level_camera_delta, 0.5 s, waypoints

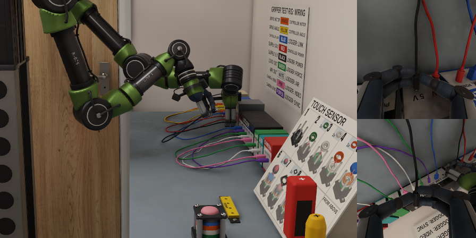R 118 396 1719, 54 79 29, 5 -38 92, 6, tips 0 -12 128, 12 11 130, -12 10 130. L 202 488 1943, 4 97 25, 0 -25 97, 6, tips 0 12 128, 12 -11 130, -12 -11 130. Base. Camera 527, 0 23 97, 100 -1 0

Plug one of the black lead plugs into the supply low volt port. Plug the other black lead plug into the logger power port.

R500500500500500500494t500508496i500493496m500493497 L507499500500499501494t500489493i500509495m500510495 B500500500
